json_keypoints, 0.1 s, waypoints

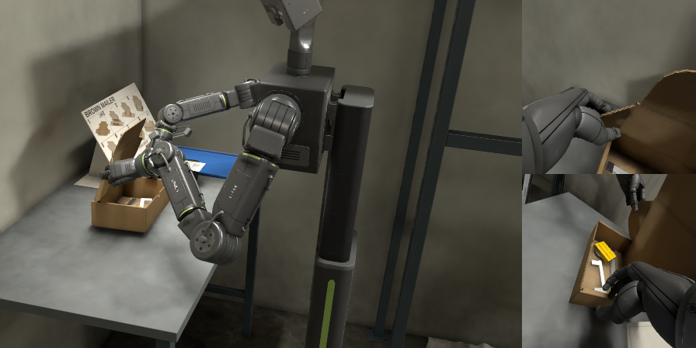R 494 -143 947, -9 4 -100, 31 95 1, 22, tips 13 20 105, 20 58 105, 5 51 103, -8 34 56, -18 33 50. L 523 114 1050, 55 -57 -61, -74 -67 -4, 18, tips 12 -27 105, 21 -55 108, 7 -59 108, -8 -34 56, -18 -33 50. Base. Camera -125 1455 1699, 16 -91 -39, -98 -20 7
{"right": {"points": [504.2, -147.1, 1066.8, 487.2, -162.9, 947.2, 500.4, -122.7, 947.5], "thumb": [12.7, 19.5, 104.5], "index": [19.8, 58.4, 105.2], "middle": [4.6, 50.6, 103.0], "ring": [-7.9, 33.8, 55.6], "little": [-18.0, 32.6, 50.5]}, "left": {"points": [456.5, 182.8, 1123.1, 508.8, 101.8, 1049.2, 536.7, 127.1, 1050.8], "thumb": [12.4, -26.5, 104.9], "index": [21.3, -55.0, 108.0], "middle": [7.0, -58.7, 107.8], "ring": [-8.3, -33.8, 55.6], "little": [-17.6, -32.6, 49.8]}, "base": [0.0, 0.0, 0.000]}

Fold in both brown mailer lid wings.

{"right": {"points": [504.2, -145.7, 1061.7, 484.2, -166.9, 942.3, 500.8, -116.4, 942.4], "thumb": [12.6, 19.6, 104.5], "middle": [5.8, 72.8, 109.2], "little": [-17.9, 32.6, 50.6]}, "left": {"points": [458.7, 161.3, 1120.7, 514.2, 84.2, 1045.6, 537.4, 106.4, 1046.9], "thumb": [12.5, -26.7, 104.8], "index": [19.8, -56.0, 104.6], "middle": [5.3, -51.0, 104.4], "ring": [-8.6, -33.7, 56.1], "little": [-17.3, -32.6, 49.7]}, "base": [0.2, -0.6, 0.000]}
